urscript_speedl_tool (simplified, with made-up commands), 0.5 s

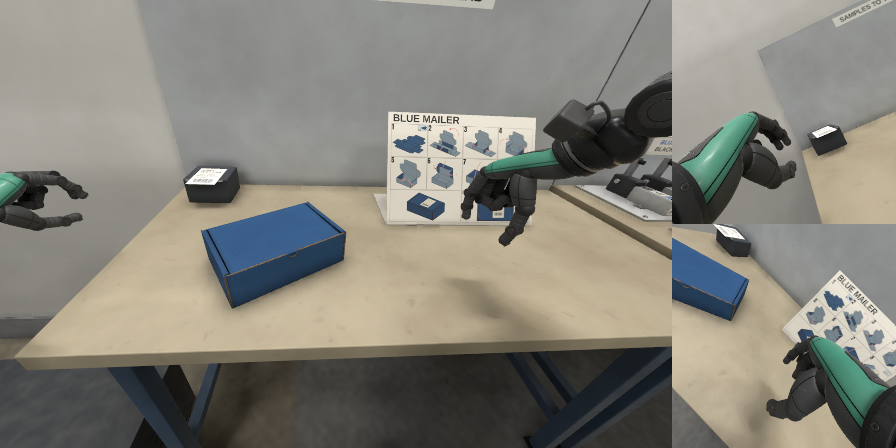R 250 211 354, -7 100 -2, -34 0 94, 41, tips 15 8 124, 15 85 126, 6 44 74, -10 41 66, -22 39 59. L -458 247 412, 23 61 76, 7 77 -64, 25, tips 16 -29 123, 23 -68 125, 6 -69 124, -10 -40 65, -21 -39 59. Base. Camera 378, 3 53 84, 100 -5 0

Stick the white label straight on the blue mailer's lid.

right: speedl(in_tool([0.000, 0.000, 0.000, 0.00, 0.00, 0.00]), a=5)
right: rq_move(145)
right: set_thumb([0.000, 0.000, 0.000])
right: set_index([0.000, 0.000, 0.000])
right: set_middle([0.000, 0.000, 0.000])
right: set_ring([0.000, 0.000, 0.000])
right: set_little([0.000, 0.000, 0.000])
left: speedl(in_tool([0.000, 0.001, -0.001, 0.00, 0.00, 0.00]), a=5)
left: rq_move(167)
left: set_thumb([-0.001, 0.000, -0.001])
left: set_index([0.001, 0.000, 0.001])
left: set_middle([0.000, 0.001, 0.000])
left: set_ring([0.000, -0.002, 0.000])
left: set_little([-0.001, 0.000, 0.000])
set_base([0.009, -0.005, -0.008])
